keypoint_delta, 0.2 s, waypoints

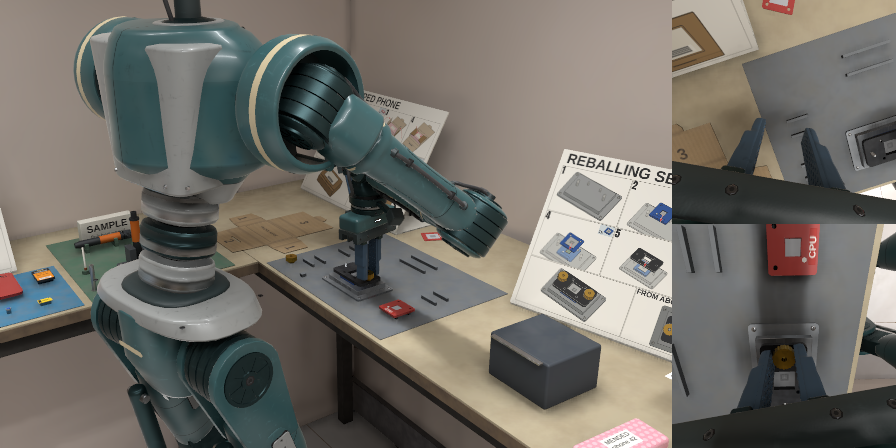R 50 594 1313, 0 100 -2, -70 -1 -72, 23. L 30 523 1544, 19 98 0, 5 -1 -100, 40. Base. Camera 638, -1 35 93, 100 2 0

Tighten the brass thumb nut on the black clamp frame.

R500500500507500507493500492 L500500500
